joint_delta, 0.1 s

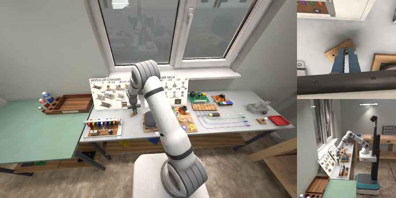R joints -26 47 100 0 32 18, 558 241 40, 1 0 -100, 15 -99 0, 8. Torso joints 479. Base. Camera 4 146 771, 69 -4 -72, -5 -100 0

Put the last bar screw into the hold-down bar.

R500481503500517500492
